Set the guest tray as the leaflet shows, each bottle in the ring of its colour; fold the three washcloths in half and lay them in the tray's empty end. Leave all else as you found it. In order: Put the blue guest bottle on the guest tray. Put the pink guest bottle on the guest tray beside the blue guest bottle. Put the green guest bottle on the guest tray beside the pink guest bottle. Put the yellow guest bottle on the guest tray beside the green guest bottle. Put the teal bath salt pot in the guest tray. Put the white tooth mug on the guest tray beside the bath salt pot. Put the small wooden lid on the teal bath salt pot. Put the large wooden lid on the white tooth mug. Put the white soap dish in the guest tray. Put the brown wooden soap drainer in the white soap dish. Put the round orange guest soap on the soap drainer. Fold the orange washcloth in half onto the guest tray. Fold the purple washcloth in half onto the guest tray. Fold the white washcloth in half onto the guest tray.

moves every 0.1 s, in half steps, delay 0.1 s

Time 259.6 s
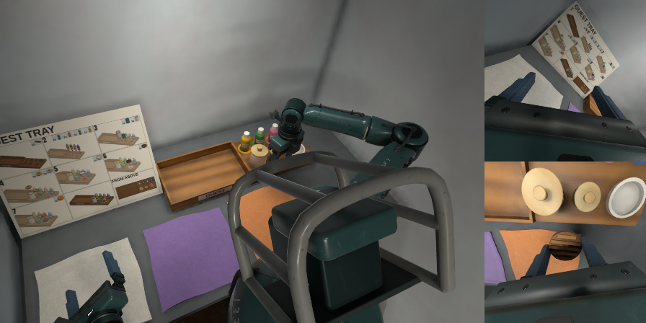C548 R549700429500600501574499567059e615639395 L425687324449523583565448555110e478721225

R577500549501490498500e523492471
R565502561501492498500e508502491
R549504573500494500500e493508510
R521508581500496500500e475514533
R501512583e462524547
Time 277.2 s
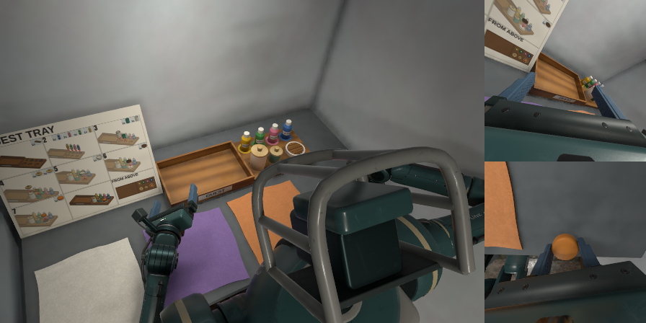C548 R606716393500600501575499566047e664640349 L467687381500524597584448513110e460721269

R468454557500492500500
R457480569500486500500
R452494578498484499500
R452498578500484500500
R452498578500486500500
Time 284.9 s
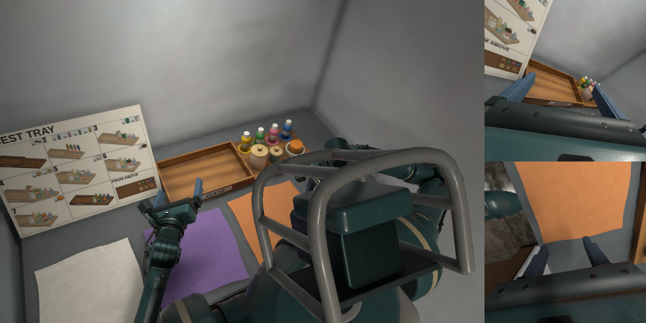C548 R569699388500600501456499590066e642659382 L470682385504516599590456504110e454719273

L528462529516514525500e446466531
L528460527519516530500e441458532
L530460528519516535500e437452532
L529460526522518538500e437444532
L531454524528520540500e440440531
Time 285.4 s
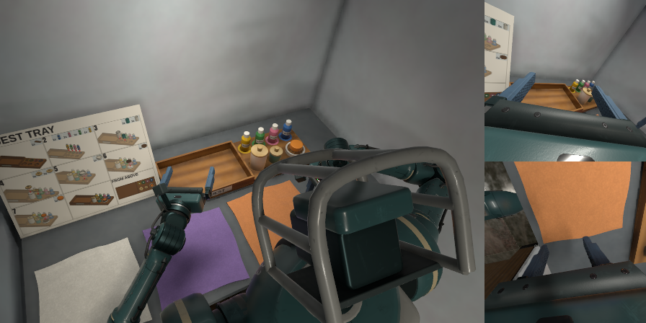C548 R569699388500600501456499590066e642659382 L478672393515503599598483486110e440709281

L538444518533520544500e443434532
L549432512541524551500e449432534
L567420497553530558500e456432537
L592414481564536564500e465434543
L617418456572544569500
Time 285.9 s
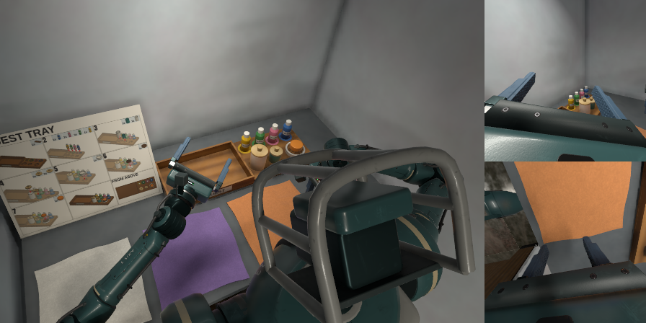C548 R569699388500600501456499590066e643659382 L491655396540479589588537469110e426693290

L631434433577548573500
L636462414579552576500
L630494401579554576500e495442554
L615530396578556578500e500446551
L593564398573556580500e504444548
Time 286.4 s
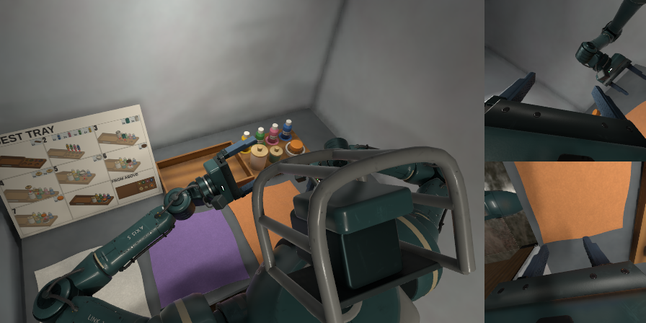C548 R569699388500600501456499590066e642659382 L521644379585475547536592486110e422677303

L564588407568556583500e506436547
L534606421563556583500e507436543
L501616439557554583500e506434536
L473616458551550581500e511434534
L447608476545546581500e509440527
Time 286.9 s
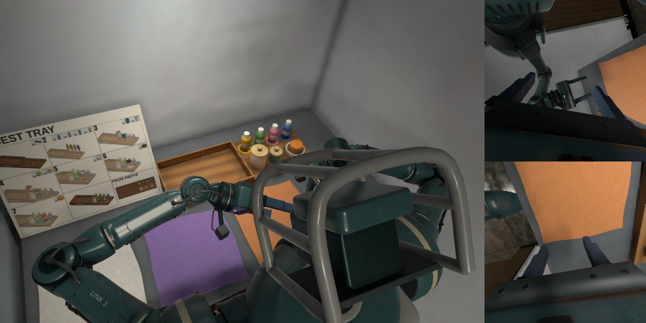C548 R569699388500600501456499590066e642659382 L534670356592539497467582547110e423661314

L429596491539542578500e514440526
L413580504532536574500
L408562513526532569500
L406542518523526564500
L411528521519522558500
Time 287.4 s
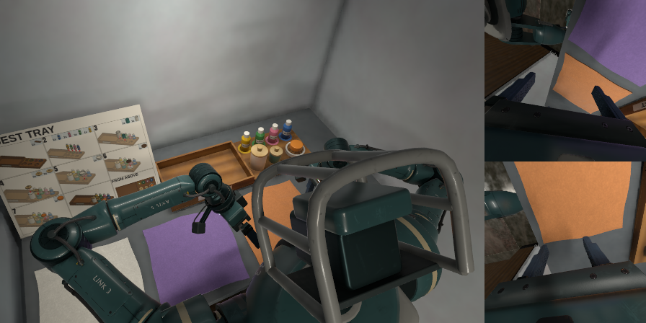C548 R569699388500600501456499590066e642659382 L515691355550586491450537579110e425646320

L420514521515518552500
L431506519509512544500
L443500515508510535500
L457498512506506525500e505488504
L474498507505504517500
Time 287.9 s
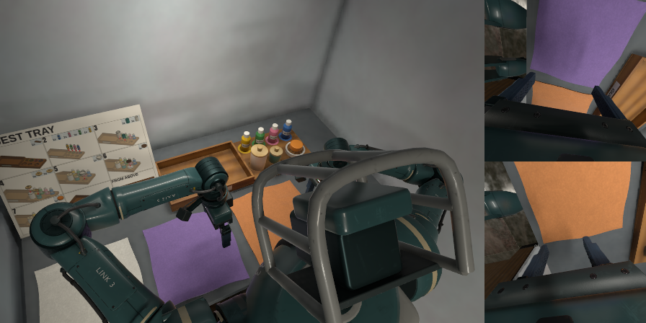C548 R569699388500600501456499590066e642659382 L494694360505600499455503589110e428636321

L488498504
hold
hold
hold
B504500500
B516500500
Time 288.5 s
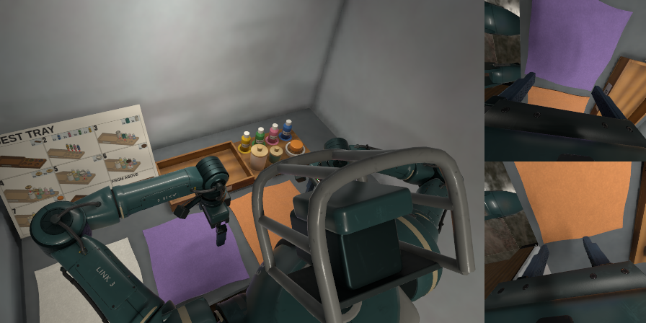C548 R569699388500600501456499590066e642659382 L492694361500600500456500590110e428635321

B528500500
B531500500
B522500500
hold
hold
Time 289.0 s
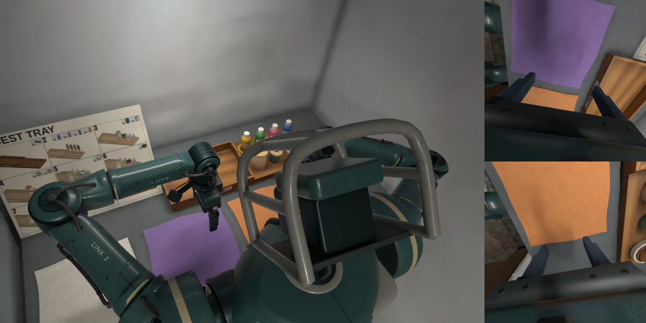C548 R564699399500600500456500590066e637659392 L486694372500600500455500590110e423635332

hold
hold
hold
hold
R502508501500500500497 L516508502500500500460
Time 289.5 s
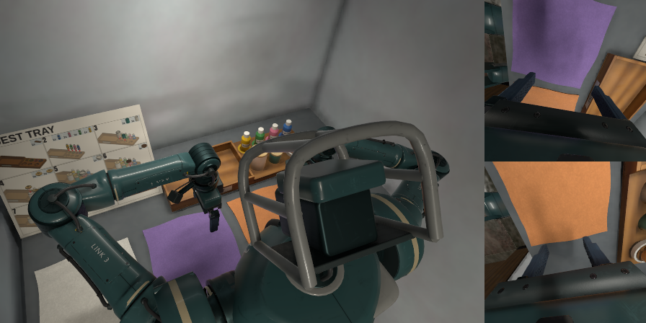C548 R564699398500600501456499590066e637659392 L487694371500600500456500590110e423635331

R502520501 L534518506500500500460
R504530501500500500497 L552528509500500500460
R505536504 L564534511500500500460
R505540504500500500497 L574538514
R505544504 L578540514
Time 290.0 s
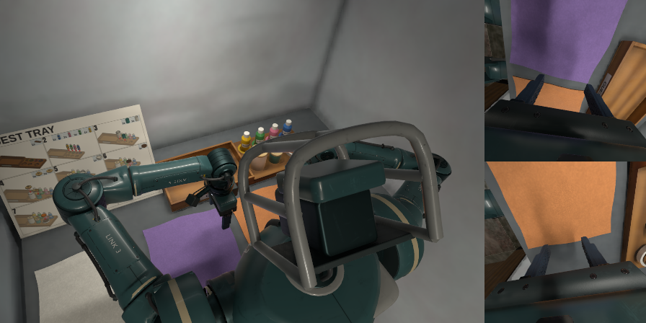C548 R565704398500600501456499590060e639660391 L496699373500600500456500590078e430637339

R504544501 L578542514500500500500
R504544501 L577542511
R504544501 L574546513500500500500
R502542501 L566554512
R500540500500500500503 L544560508
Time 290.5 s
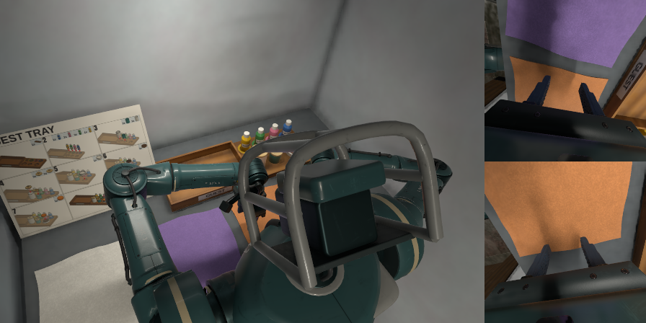C548 R566717399500600501456499590057e640663389 L518712377499600499456500590056e447644353

R500534500 L522560504500500500500
R499526502500500500497 L508550503
R500518500 L502536501
L498518499
R500502500 L498506499
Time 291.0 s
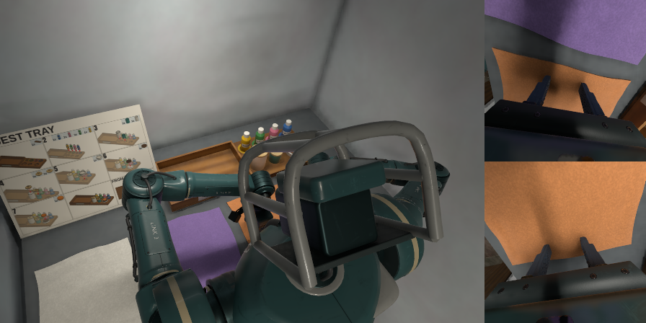C548 R566724399500600500456500590057e640665389 L523724378499600499456500590056e454651356

R500500500
hold
R500500500500500500503
hold
hold
R500500500500500500497
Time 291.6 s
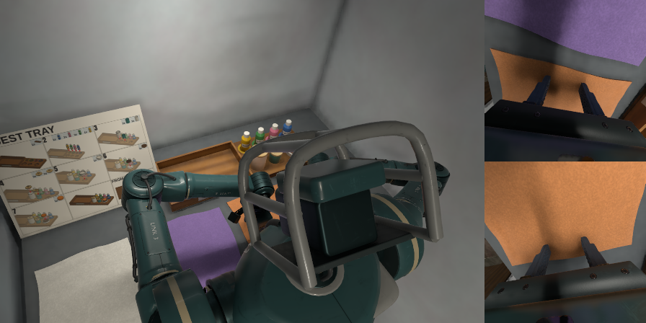C548 R566724399500600501456500590060e640665388 L522725378499600499456500590056e454652356

hold
hold
R500502500 L500502500
R500504500 L500504500
R500506500 L500506500
R500506500500500500503 L500506500
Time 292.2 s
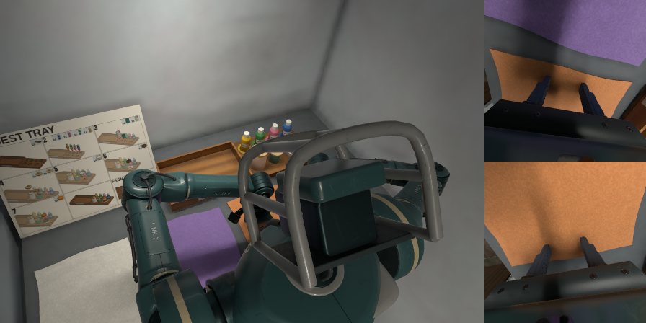C548 R566725399500600501456500590057e640665388 L522725378499600499456500590056e454652356

R500506500500500500497 L500506500
R500506500 L500508500
R500506500
R500506500
L500506500
hold
R500506500500500500504
hold
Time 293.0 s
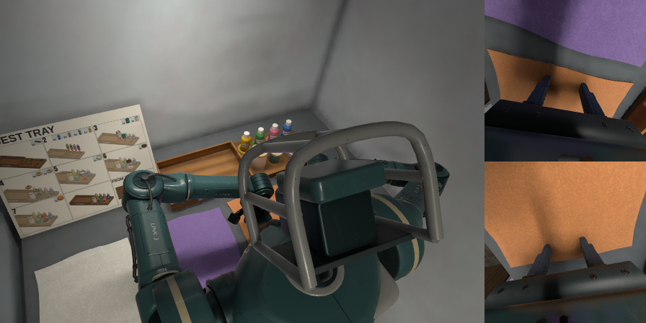C548 R566725399500600501456499590054e640666388 L522726378499600500456500590056e454653356

hold
R501506498500500500497
hold
hold
hold
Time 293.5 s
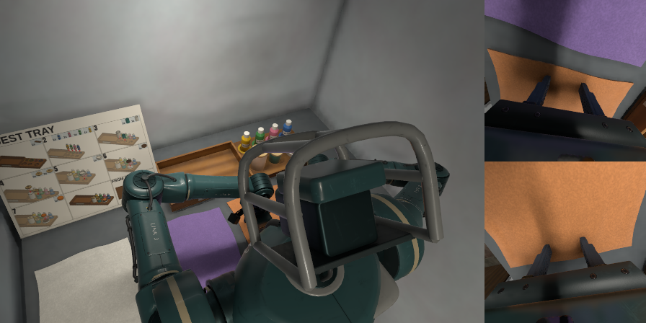C548 R566725399500600501456499590055e640666388 L522726378499600500456500590056e454653356

hold
R500506500500500500495 L500506500500500500495
hold
R500506500500500500495 L500506500500500500495
L500506500500500500495
R500504500500500500495
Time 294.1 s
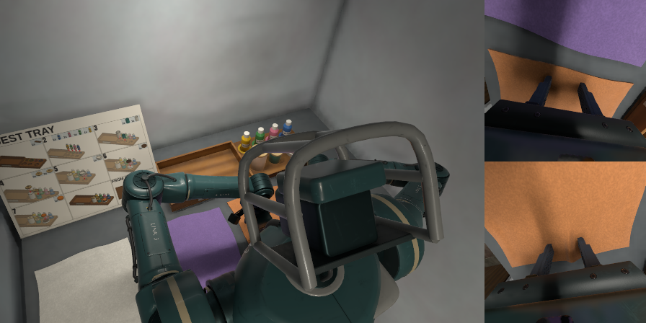C548 R566725399500600501456499590047e640666388 L522726378499600500456500590052e454653356

L500506500500500500495
R499506502500500500495
L499506502500500500495
R500506500500500500495
L499506502499500502495
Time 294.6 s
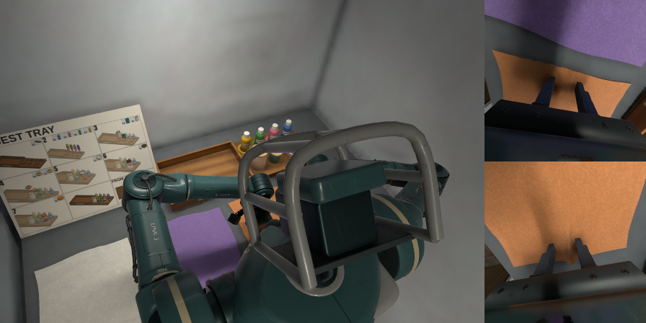C548 R566725399500600501456499590039e640666388 L523726378499600500456500590039e454653356

R500506500500500500495
L500506500500500500495
R499506502498500499495
L498506499500500500495
R502506501500500500495
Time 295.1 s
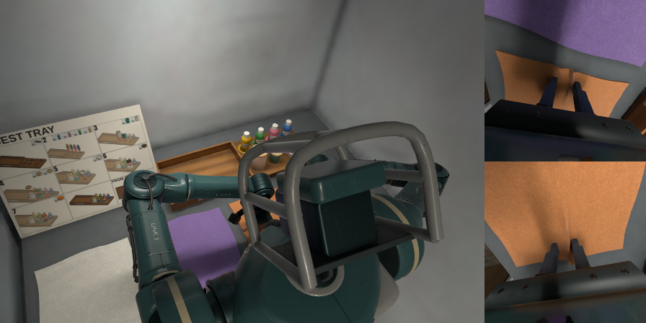C548 R566725399500600501456499590026e640666389 L523726378499600500456500590031e454653356

L497506501500500500495
R502504501500500500495
R500506500 L498506499500500500495
R500506500500500500495
L498506499499500502495
